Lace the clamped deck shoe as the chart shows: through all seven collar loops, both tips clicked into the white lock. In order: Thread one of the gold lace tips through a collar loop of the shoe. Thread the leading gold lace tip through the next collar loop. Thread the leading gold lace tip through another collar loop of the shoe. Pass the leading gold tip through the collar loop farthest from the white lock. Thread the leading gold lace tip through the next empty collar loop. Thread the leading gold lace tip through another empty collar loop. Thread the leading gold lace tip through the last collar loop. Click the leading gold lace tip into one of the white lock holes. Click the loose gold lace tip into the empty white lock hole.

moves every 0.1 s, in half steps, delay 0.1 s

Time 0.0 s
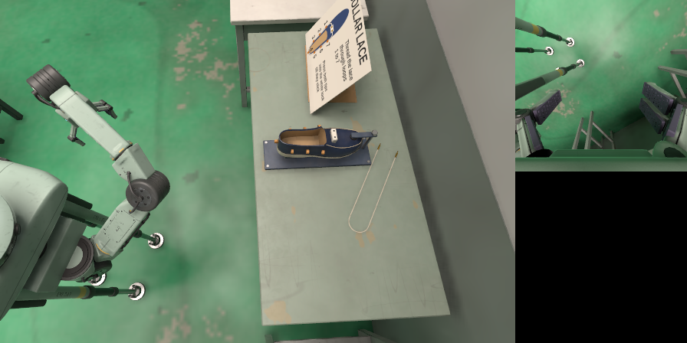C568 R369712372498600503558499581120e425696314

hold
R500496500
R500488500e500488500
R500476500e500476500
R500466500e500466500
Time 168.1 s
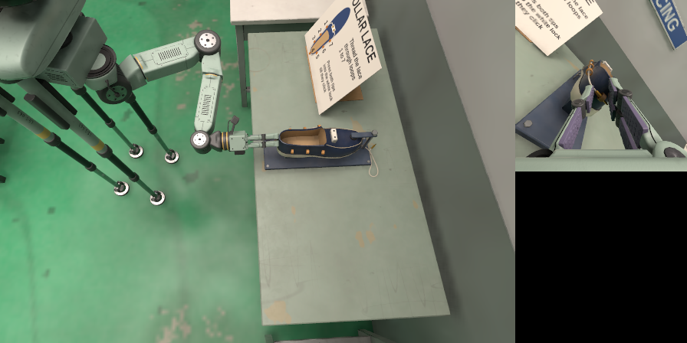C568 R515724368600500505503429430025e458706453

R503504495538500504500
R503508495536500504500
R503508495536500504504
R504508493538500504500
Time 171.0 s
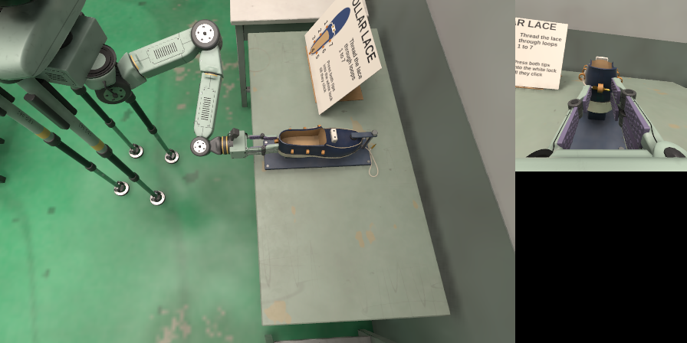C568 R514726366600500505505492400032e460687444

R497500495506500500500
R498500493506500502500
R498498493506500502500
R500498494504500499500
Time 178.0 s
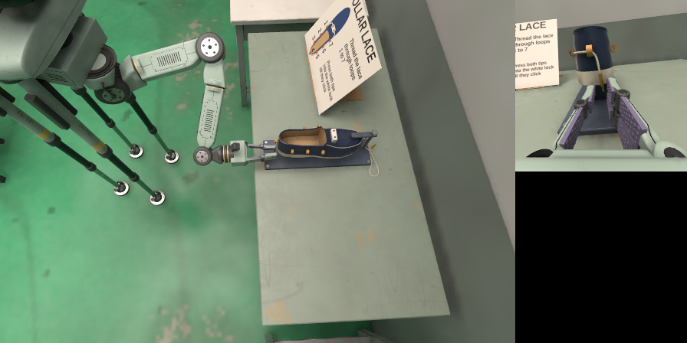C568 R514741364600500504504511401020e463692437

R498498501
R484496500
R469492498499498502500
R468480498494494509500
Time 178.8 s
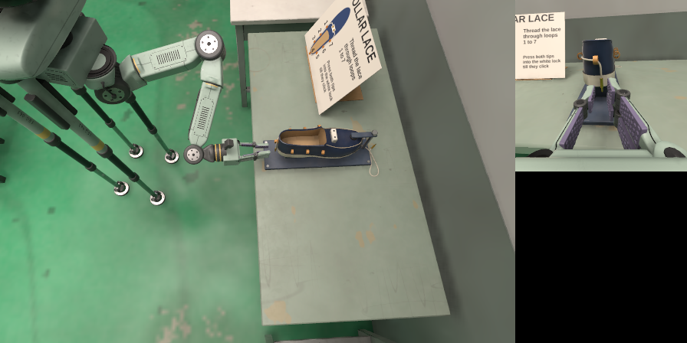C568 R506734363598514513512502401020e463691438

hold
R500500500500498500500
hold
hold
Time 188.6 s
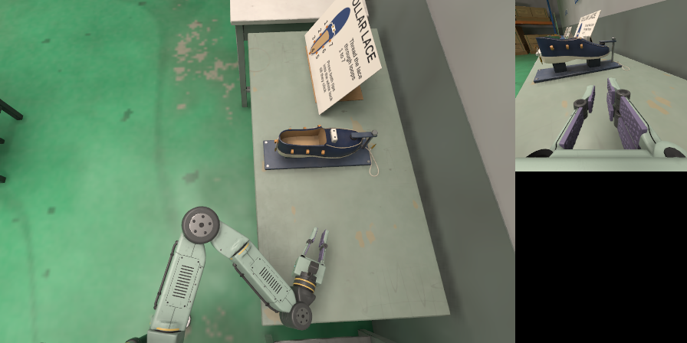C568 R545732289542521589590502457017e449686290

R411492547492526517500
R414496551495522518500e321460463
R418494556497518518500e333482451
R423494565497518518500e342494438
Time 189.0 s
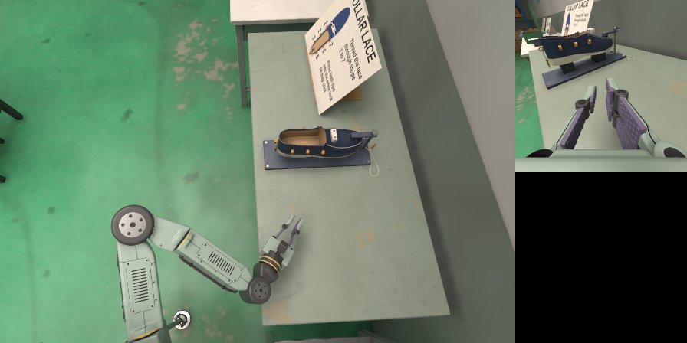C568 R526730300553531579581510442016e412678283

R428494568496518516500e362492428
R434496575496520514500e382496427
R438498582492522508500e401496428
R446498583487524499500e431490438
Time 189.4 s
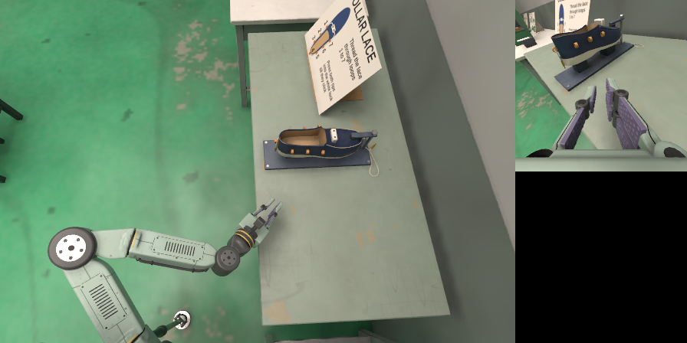C568 R511729315559540570570517431016e386676267

R451498586485526490500e455482450
R464498581484526481500e476494473
R476500577487526477500e493510496
R486504583491526474500
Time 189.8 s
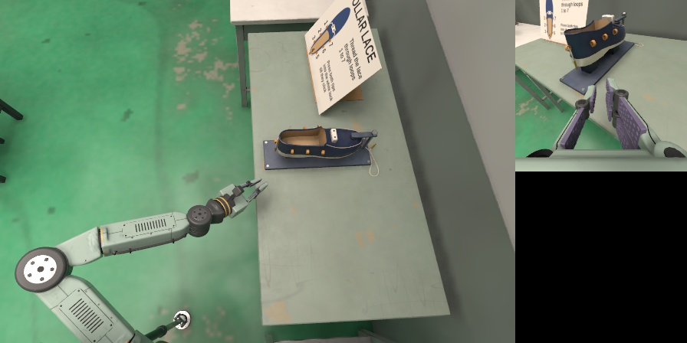C568 R502729332574541553557503418016e380675261

R492508590494526472500
R500510591499526475500
R508508589505530480500
R523504577510532485500
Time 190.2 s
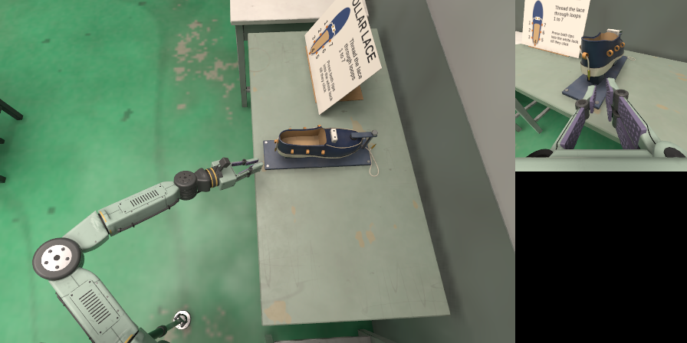C568 R500730352590526535538492408016e387686271

R536500556512530492500
R542496538513526494500
R537494521510520497500
R522496511506510498500
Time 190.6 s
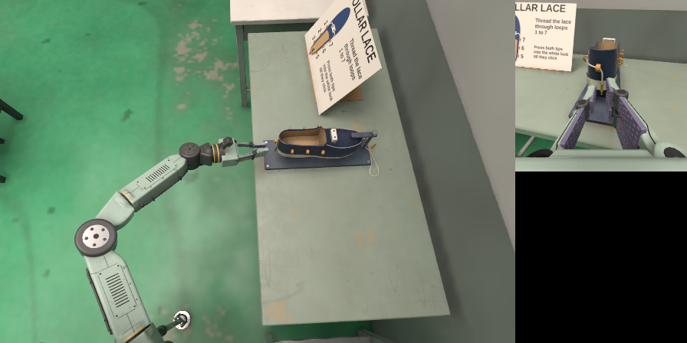C568 R508730363597518516517498401016e401693282

hold
hold
hold
R506502498502498491500
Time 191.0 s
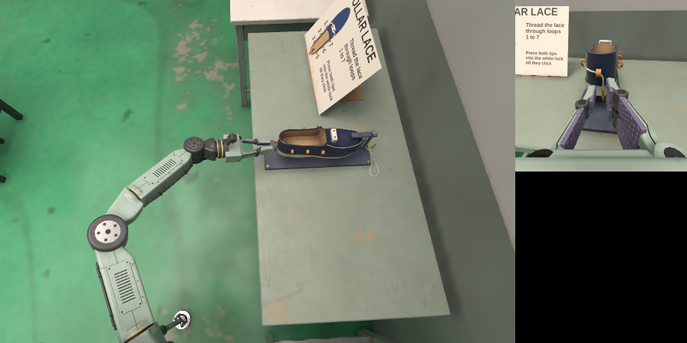C568 R510730364597518514514500401016e403694282

R514506498503498482500e496540501
R516510498502498479500e499554502
R518508497503500481500
R516504500503500487500
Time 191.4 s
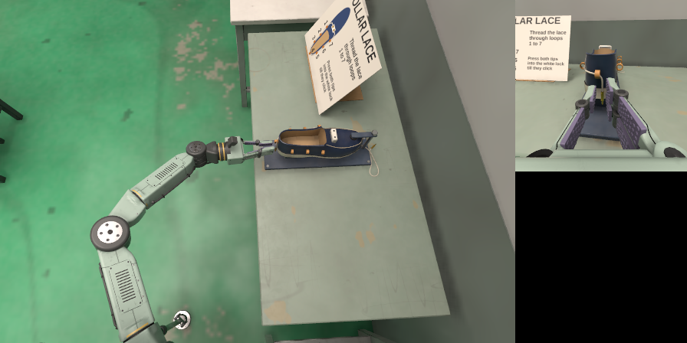C568 R513732363599504515515500401016e402704283

R515500502
R509500502
hold
hold
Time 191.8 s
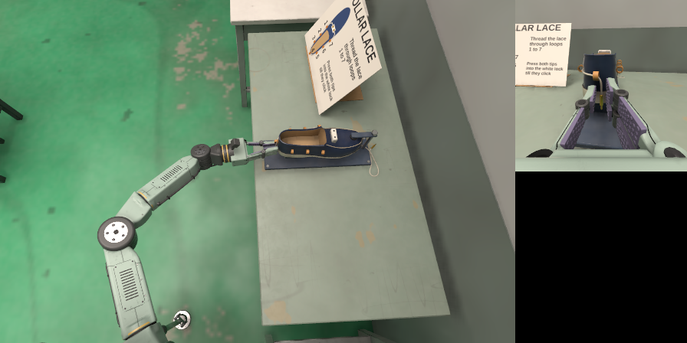C568 R515731364599502515515500401016e404707283

R500500500500500500493
hold
hold
hold
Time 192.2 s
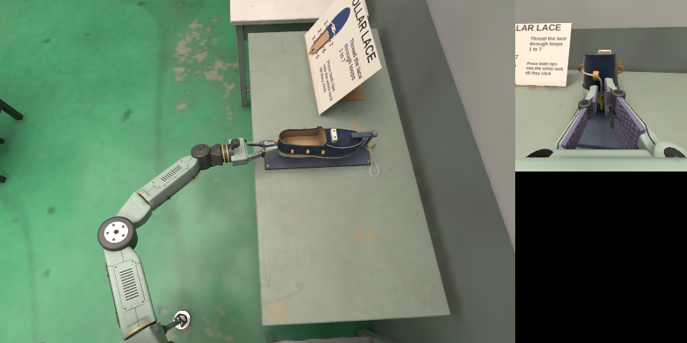C568 R515731364599502515515500401008e404707283

R499500498500500500492
hold
R500500500
hold
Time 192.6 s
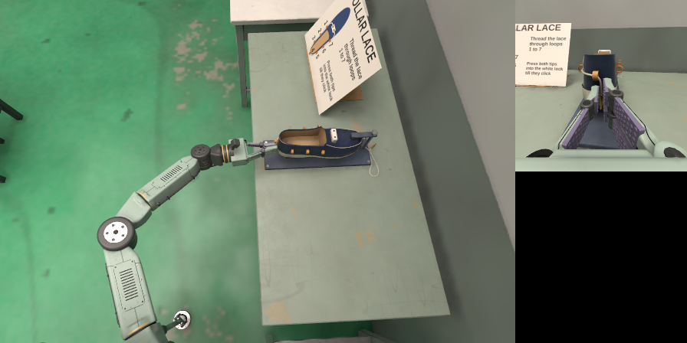C568 R515731364599502515515500401005e403707283

hold
hold
R491498498493490510500
R482496497487480520500
R483494492483476521500
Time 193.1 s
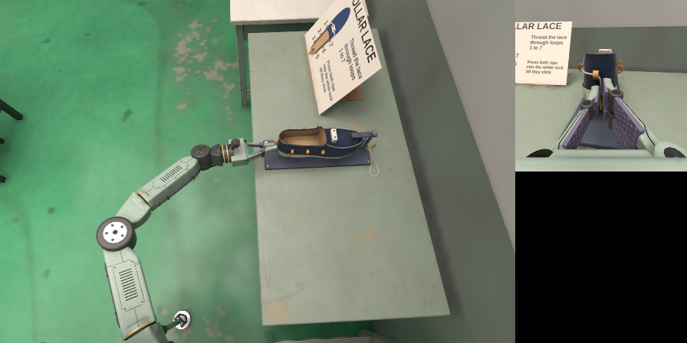C568 R513731363597509522522497403005e400701281

R492498488479476520500
R496504485478476519500
R497504480478476517500
R496504478477474515500
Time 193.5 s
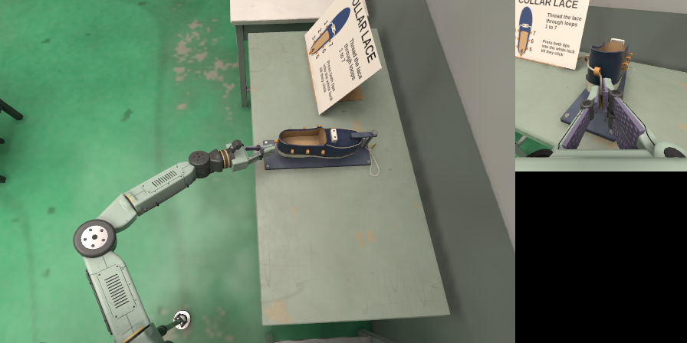C568 R512731361591524535538487409005e396686277

R496506478479474514500
R496506478478474510500
R496504478477472508500
R495504476477472506500
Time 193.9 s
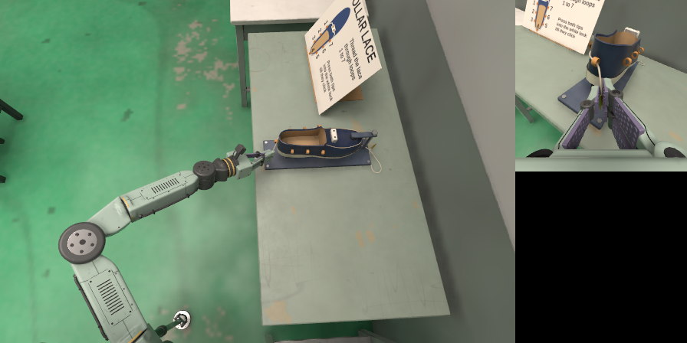C568 R511733356580539546557477421005e397674274

R497504476476470505500
R499504473478468502500e504476493
R499502473479468500500e495496497
R501502473480468495500e487524504
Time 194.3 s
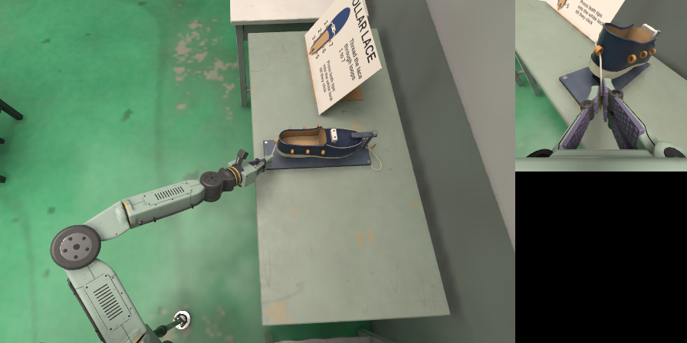C568 R510733350565550557575465444005e398669272

R503504472481468493500e486538508
R504504476485468492500e491544513
R505502480487468489500
R508500485488466487500
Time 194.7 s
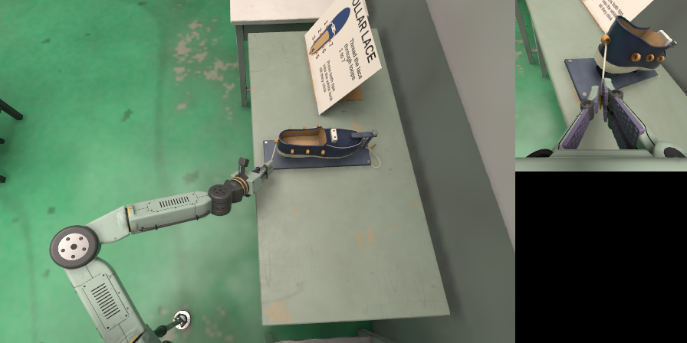C568 R510734345555553564583456465005e395677274

R509498493490466486500
R508496498493466483500
R508492500495466483500
R511486501499468482500
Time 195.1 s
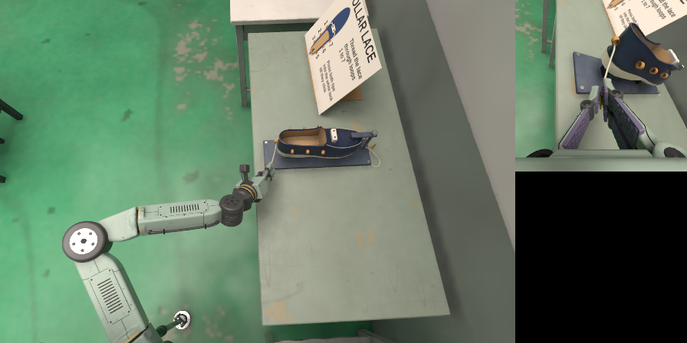C568 R512733343544552573583445490005e399685279

R513482503501470481500
R512480505502468479500
R510478507504468478500
R512480507508470477500
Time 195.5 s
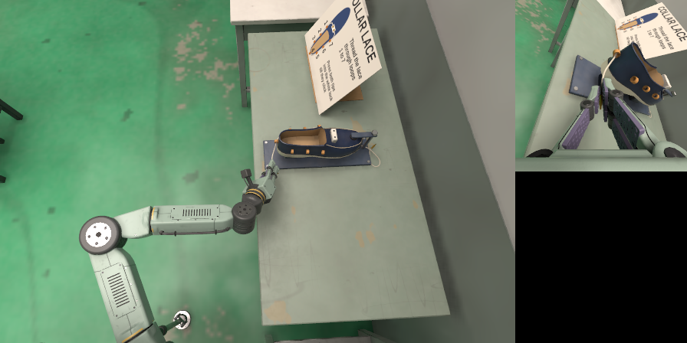C568 R514729344533546582574433508005e406692283

R512482505510472476500e538522518
R510486506511472478500
R510488506513472480500
R510490507515474479500
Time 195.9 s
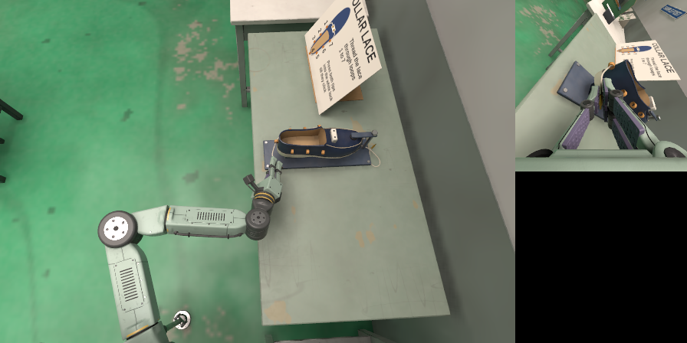C568 R516725345521535591558421517005e414697287

R511490509516474477500
R511492509516474477500
R511492509519474478500
R511492511521476480500
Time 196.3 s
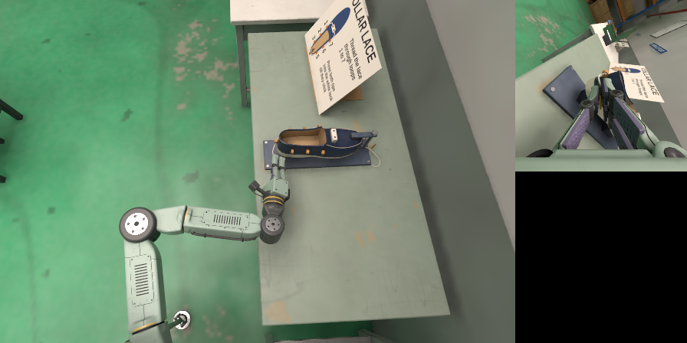C568 R519723348506519598538409516005e425704290

R511492511521478480500
R509494510520482482500
R508496508517486487500
R505498505509492493500
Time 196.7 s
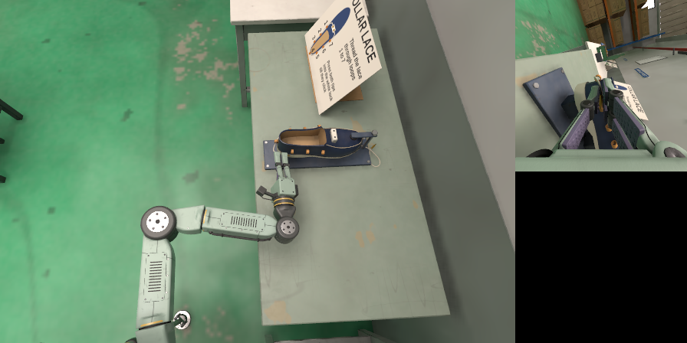C568 R521722350495506600525404507005e435709291

hold
hold
R499500502500500500500
hold
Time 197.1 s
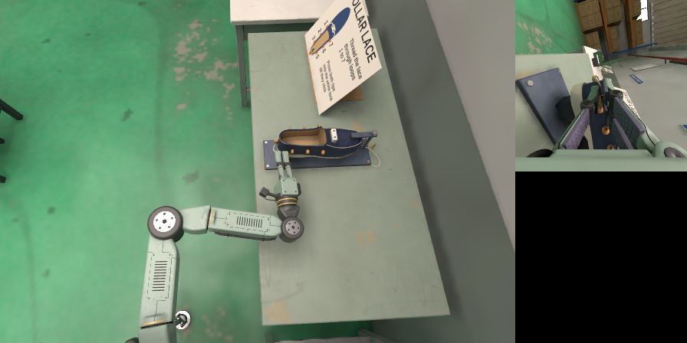C568 R521722350492504600523403506005e436709292

R498502507
R497502513
R500502515e498494501
R501502510e498492501
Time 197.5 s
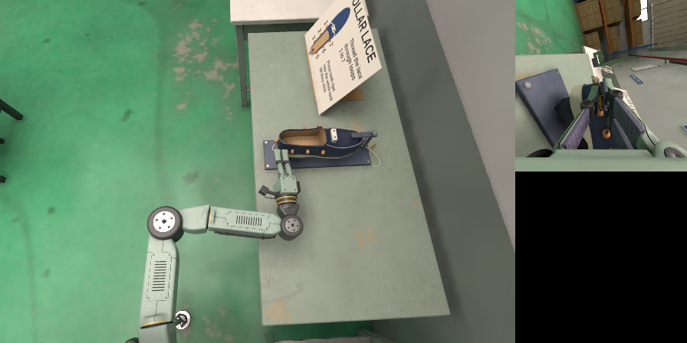C568 R521722353492504600523403506005e436709292

R503500503
R502500501500502500500
R505502503502502499500
R507504502504504499500
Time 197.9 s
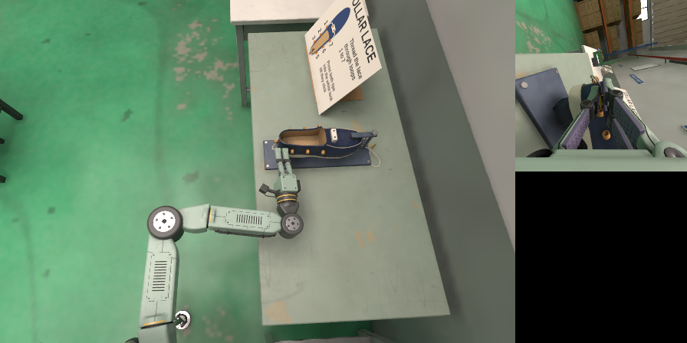C568 R522722353493503600523403505005e436709292

R509504502504510501500
R507502504504514501500
R505500505504516499500
R505502505504514499500
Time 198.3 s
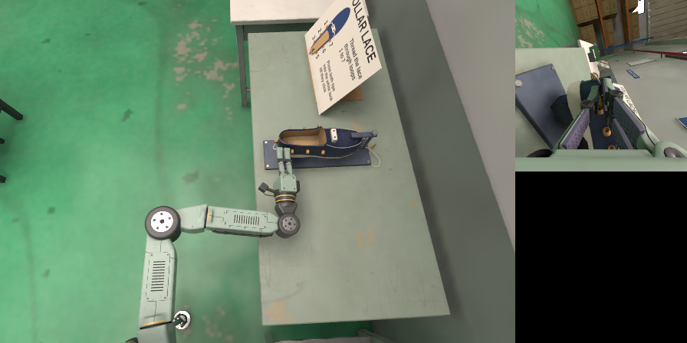C568 R523723354502500600523403500005e433709291

R503502503502512501500
R503502503500508500500
R501500502498504501500
hold
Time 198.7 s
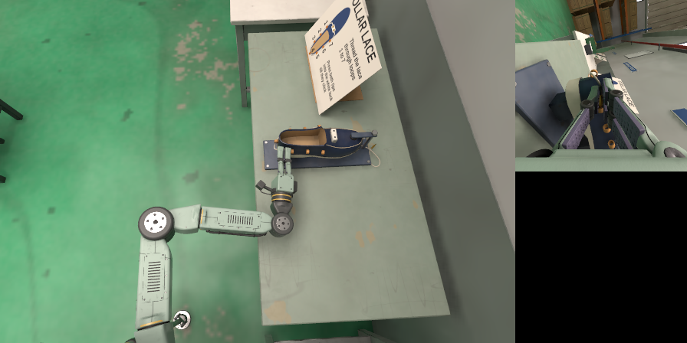C568 R524723355508500600524403498005e429708291

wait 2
R504498499
R504494501500500500510
R504494501500500500509
hold
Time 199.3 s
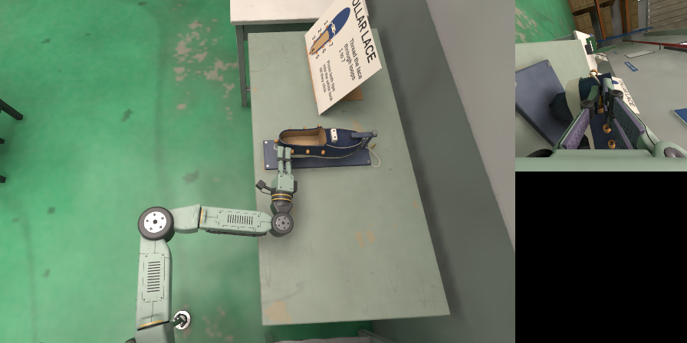C568 R524722355508500600524403498008e430708291

hold
hold
R504502499
R508502498
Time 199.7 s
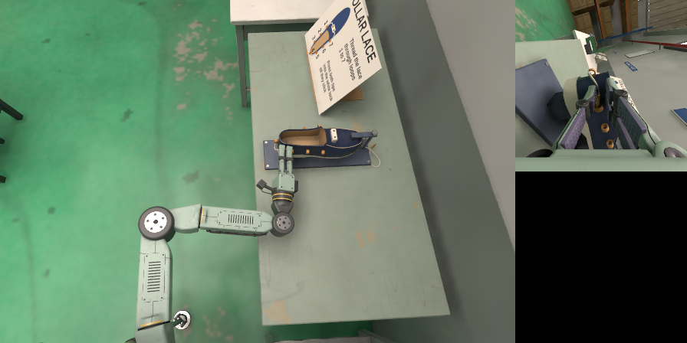C568 R524722355508500600524403498015e430708291

R512502497502500506500
R512502499501500512503
R512502499502500522500
R512502499502500531505
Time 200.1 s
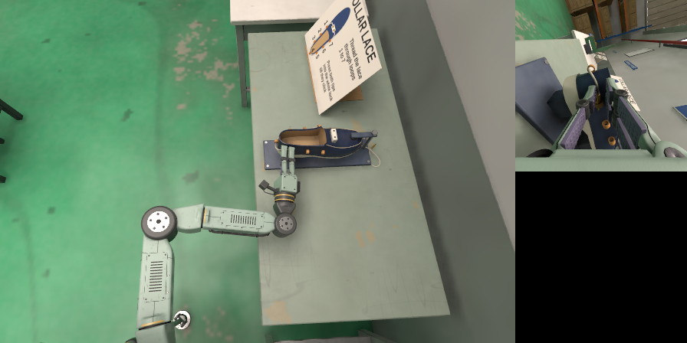C568 R527723354508500600530405498017e433706291

R510502499503500534500
R508504500503500534504
R508504500502502537500e516460500
R506504500502500537500
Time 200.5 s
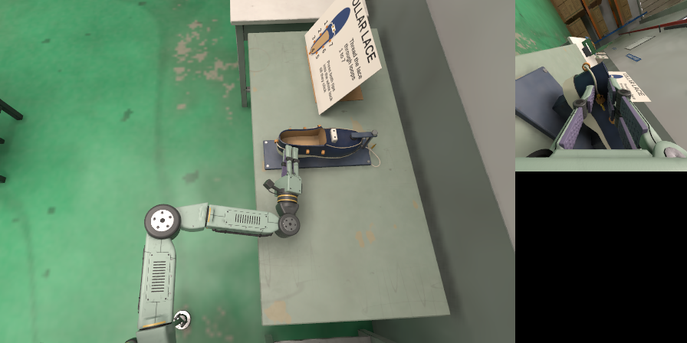C568 R529723354508499600553416495024e437700292

R504502501504500536500
R504504501504500536504
R504504501502500537500
R503506503502500539500
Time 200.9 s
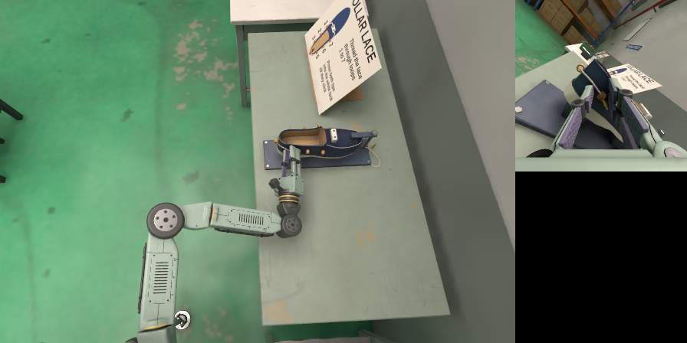C568 R530724354508499600574433494028e440694291

R505506503504500538500
R505506503504500536504
R507506502501500535500
R507506502501500535500
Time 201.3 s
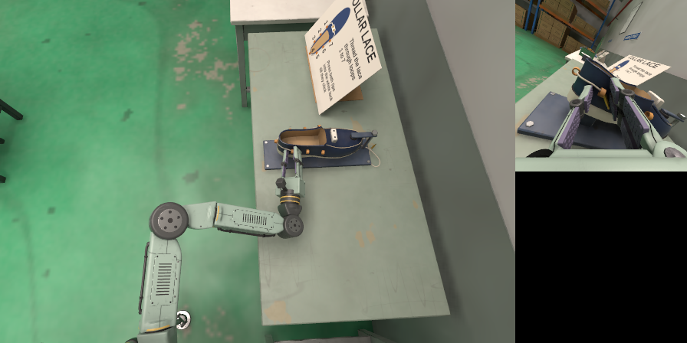C568 R531725354508499600590457492031e443689291

R507504502502500522500
hold
hold
hold
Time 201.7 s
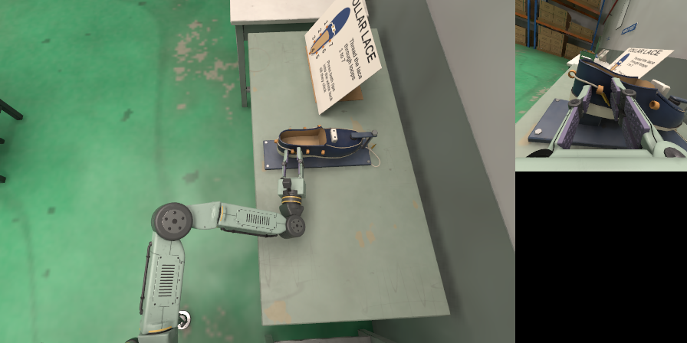C568 R532726353508500600595469492032e445687290

hold
hold
hold
hold
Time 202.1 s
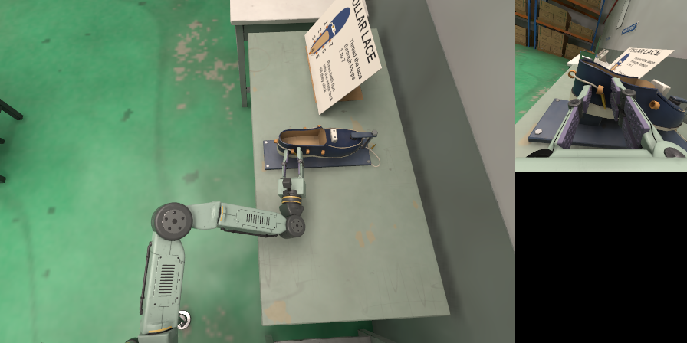C568 R532726353508500600595469492032e445687290

hold
hold
hold
R502510501501500502495
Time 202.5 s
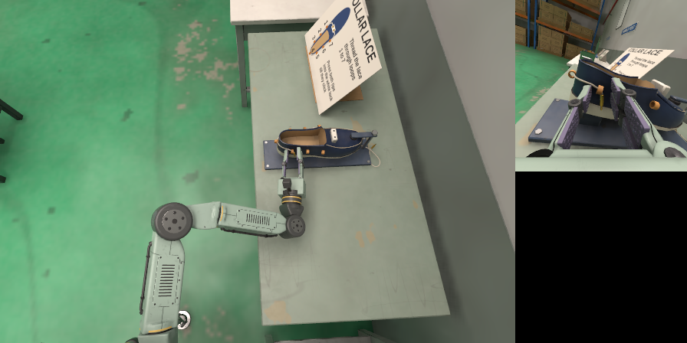C568 R532726353508500600595469492032e445687290

R506518498500500506488
R508520498500502508500
R508514498500502506500e510498499
R503506497501500504500e510496499
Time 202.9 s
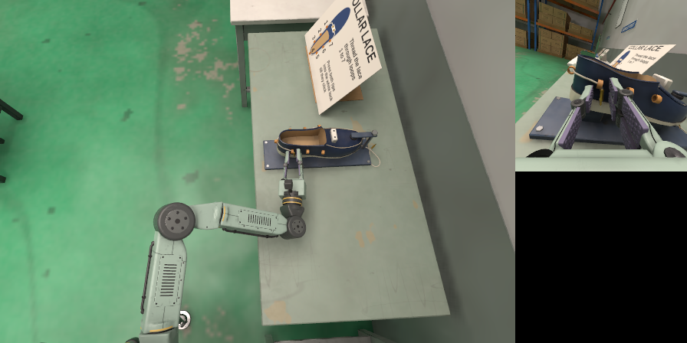C568 R533729353508500600596474492020e447688290

hold
hold
R500500500499500498493
hold
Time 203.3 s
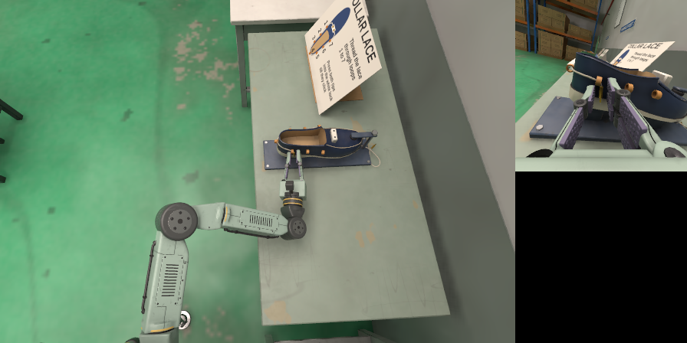C568 R533729353508499600597475492020e448687290

hold
hold
R500500500498500501496
hold
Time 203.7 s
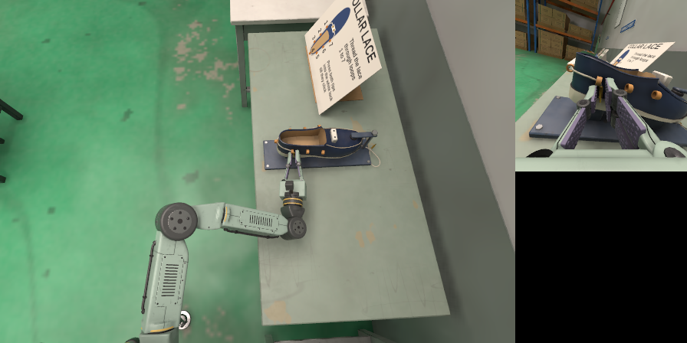C568 R533729353508500600596475492012e448687290

hold
R502500499502500499492
hold
hold
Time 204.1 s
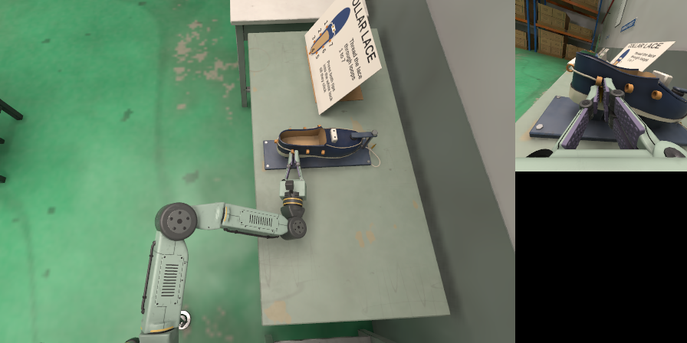C568 R533729353508500600596475492005e448688290

hold
hold
hold
R500514500500500516500
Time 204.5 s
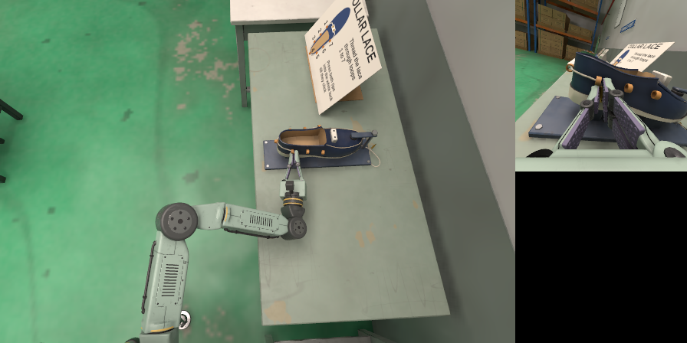C568 R533729353508499600596475492005e448688290

R502526501502500531500
R501534502503500532500
R496532501502500531510
R496522501502500520507
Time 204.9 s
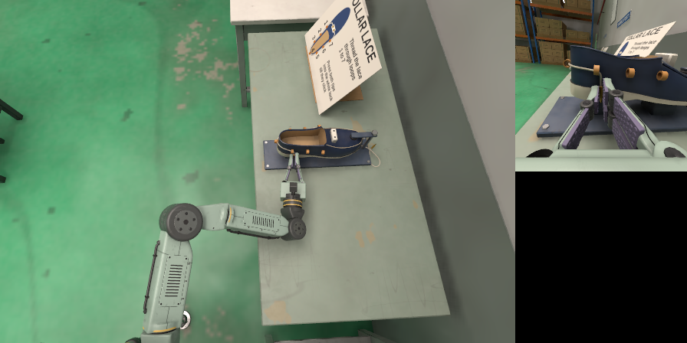C568 R533736353508499600600499492009e452688290

hold
hold
R499500502
R499492502498500499500
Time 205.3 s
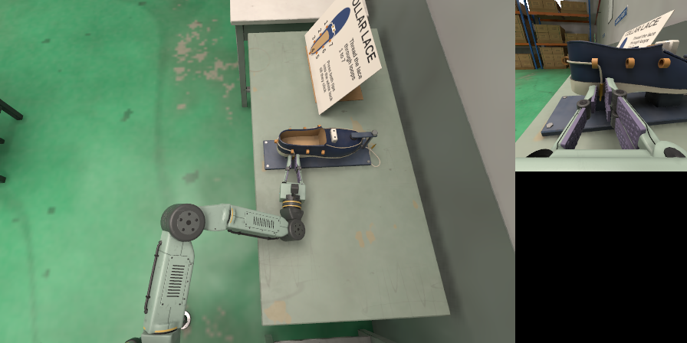C568 R533736353508499600600500492013e452688290

R499486502
R499478502498500499500
R501480502498500501500
R501486502498500501500
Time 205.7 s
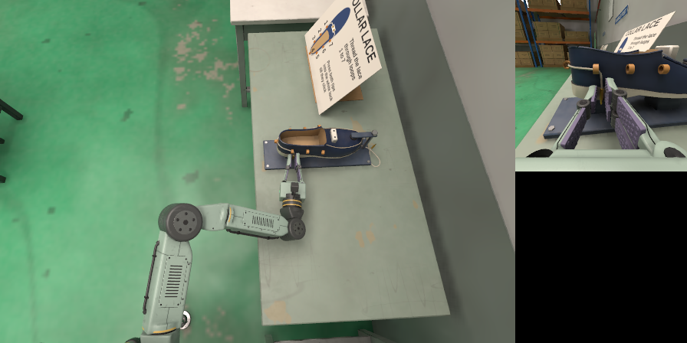C568 R533733353508502600600500492013e451685290

R501496504
hold
hold
hold
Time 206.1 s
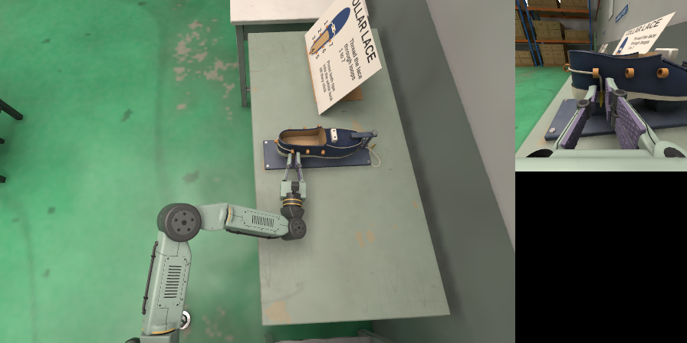C568 R533733353508502600600500492013e451685289

hold
R501494502
R501492502
R501494504
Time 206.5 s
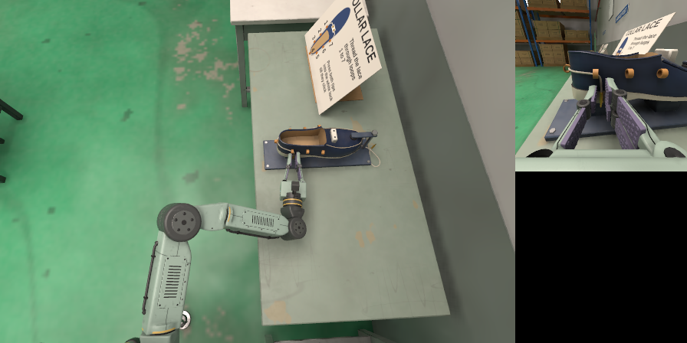C568 R533732353508502600600500492013e451684289

R502496506
hold
R502496506502500499496
hold
hold
